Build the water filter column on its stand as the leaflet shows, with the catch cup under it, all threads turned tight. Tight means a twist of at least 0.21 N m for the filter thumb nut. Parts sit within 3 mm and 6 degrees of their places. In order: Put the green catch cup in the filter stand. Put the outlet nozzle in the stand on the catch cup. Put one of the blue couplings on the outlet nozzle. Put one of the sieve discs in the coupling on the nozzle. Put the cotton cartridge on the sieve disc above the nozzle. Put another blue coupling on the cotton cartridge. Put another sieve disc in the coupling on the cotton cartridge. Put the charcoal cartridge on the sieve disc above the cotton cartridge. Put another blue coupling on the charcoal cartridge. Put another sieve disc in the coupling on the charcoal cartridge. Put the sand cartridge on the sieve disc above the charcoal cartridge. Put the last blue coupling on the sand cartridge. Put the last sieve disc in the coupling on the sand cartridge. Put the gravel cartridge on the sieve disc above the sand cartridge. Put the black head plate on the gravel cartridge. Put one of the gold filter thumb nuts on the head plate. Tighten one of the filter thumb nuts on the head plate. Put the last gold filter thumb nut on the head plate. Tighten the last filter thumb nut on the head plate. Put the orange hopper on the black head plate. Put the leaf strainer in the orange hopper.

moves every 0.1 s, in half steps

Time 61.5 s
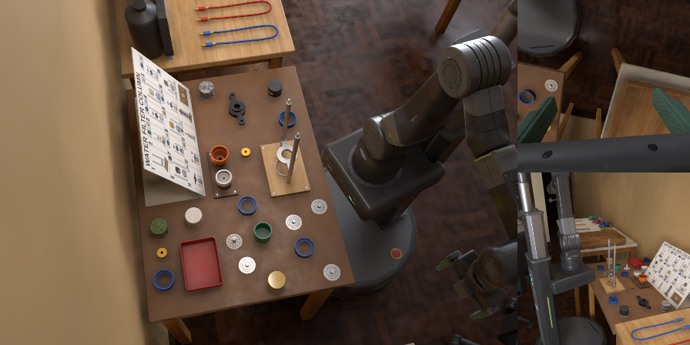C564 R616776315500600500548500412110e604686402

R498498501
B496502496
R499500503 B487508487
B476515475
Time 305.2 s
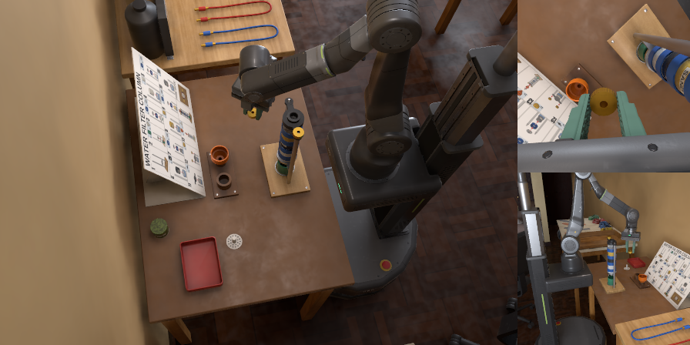C564 R503803448500600500590500456029e572686430

R545406493500484500500
R557418489499484498500
R562434487499484498500
R565460483499486498500
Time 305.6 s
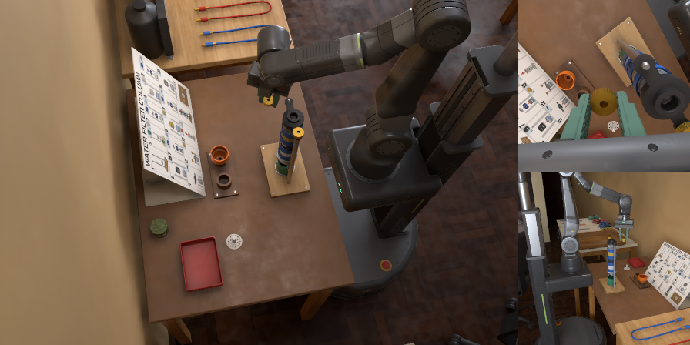C564 R514785446500600500595500467029e595684429

R562482482500488500500
R548500485500492500500
R531506490500494500500
R513506494
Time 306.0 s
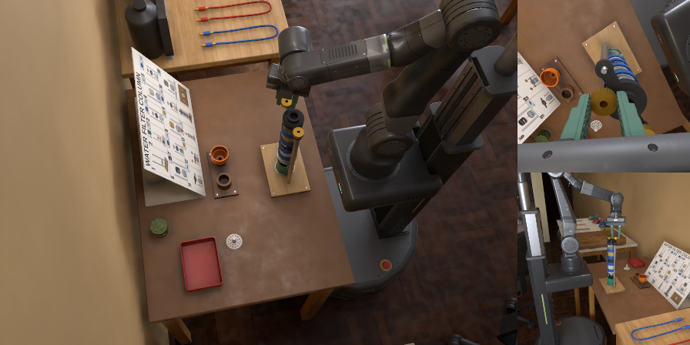C564 R525784443499600500597501474029e607684430

R504502498
R500500500
hold
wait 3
R497502499
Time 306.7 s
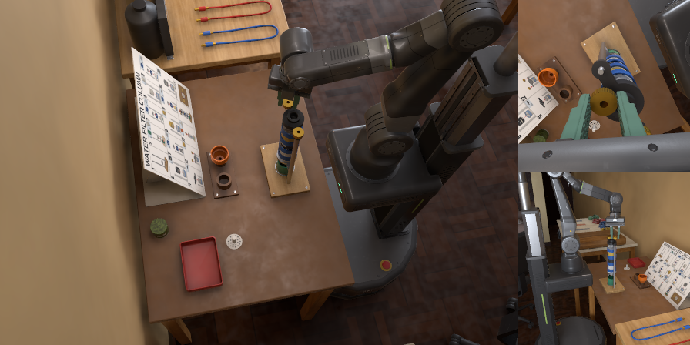C564 R525784443500600500597500475029e607684430

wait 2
R500498500
hold
R503500505
R505500515499500498500
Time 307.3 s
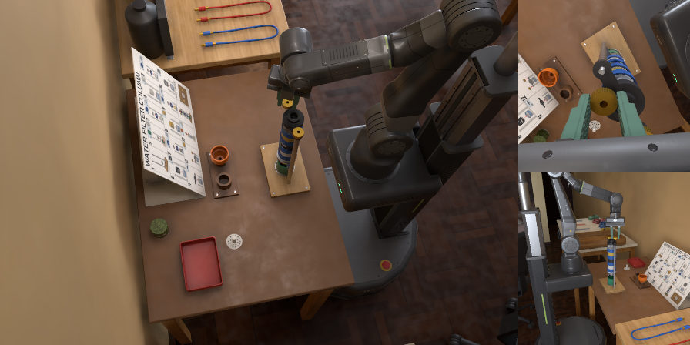C564 R525784443500600500597500474029e607684430

R506500523
R508502527
R506504523
R505506515
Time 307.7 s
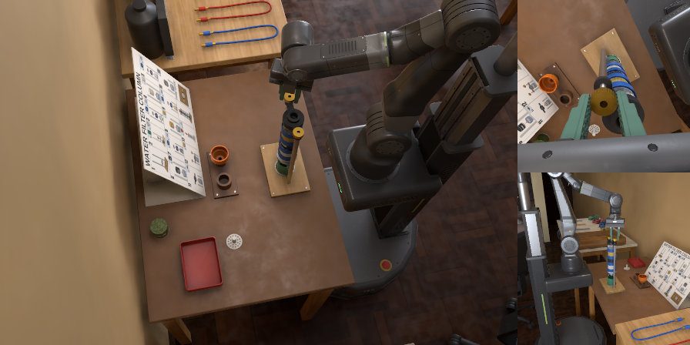C564 R527785448500600499597500475029e606684429

R502508508
R501508502
R500508500
R500506500
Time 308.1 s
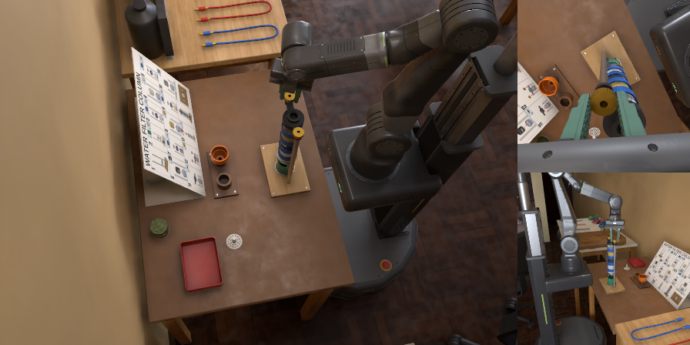C564 R527787449500600500597500475029e605684429

R500506500
R501504497
R499502498
hold
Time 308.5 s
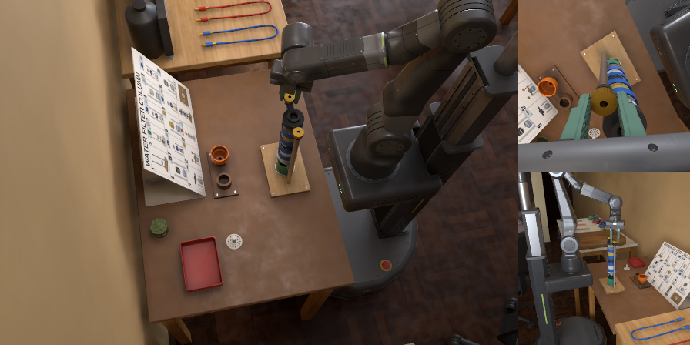C564 R527788449500600500597499474029e605684429

hold
R500500500500544500500
R500500500500588500500
R500500500500604500500
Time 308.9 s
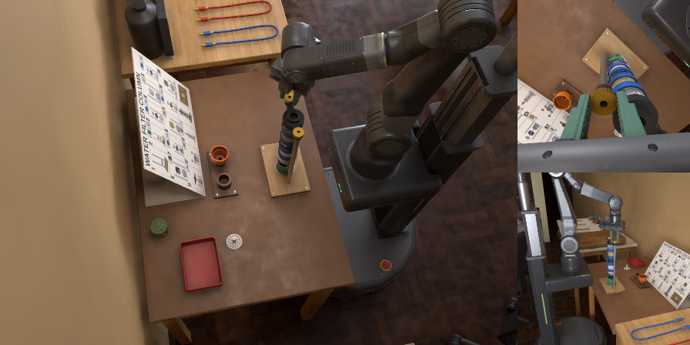C564 R527788449500600500578500437029e605684429

R500500500500604500500
R500500500500604500500
R500500500500604500500
R500500500500604500500
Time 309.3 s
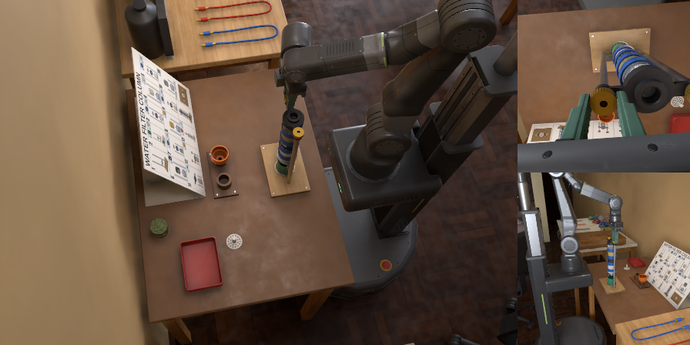C564 R527788450500600500511500401029e605684429

R500500500500602500500
R502500499500602500500
R502500499500604500500
R502500499500604500500
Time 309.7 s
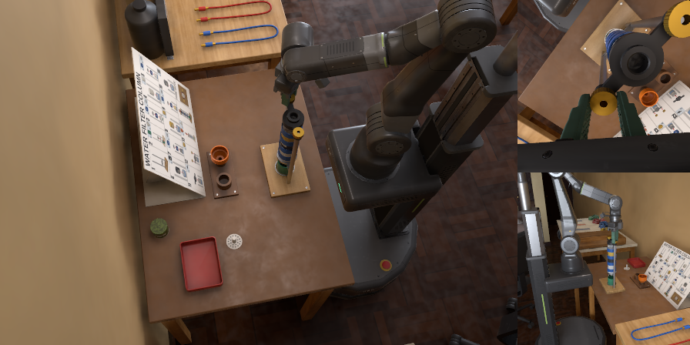C564 R527788450500600500438500421029e605684429

R501500497500604500500
R501500497499604498500
R501500497499604498500
R501500497500604500500
